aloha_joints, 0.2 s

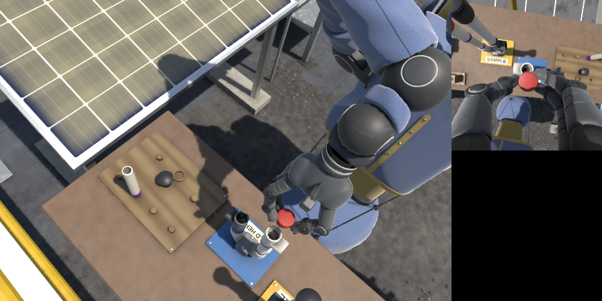R joints 148 18 -111 108 -70 34 -102, 675 22 288, 30 2 -95, 19 -98 4, 27, tips 0 -25 176, 15 23 178, -15 25 178. Torso joints 463. Base. Camera 946 71 939, -36 -33 -87, -77 63 8
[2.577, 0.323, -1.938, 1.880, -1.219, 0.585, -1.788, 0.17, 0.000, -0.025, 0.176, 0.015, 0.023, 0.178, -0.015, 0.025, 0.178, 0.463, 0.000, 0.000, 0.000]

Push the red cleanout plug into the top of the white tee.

[2.554, 0.318, -1.947, 1.855, -1.210, 0.575, -1.802, 0.08, 0.000, -0.001, 0.166, 0.015, 0.005, 0.171, -0.015, 0.003, 0.170, 0.463, 0.000, 0.000, 0.000]
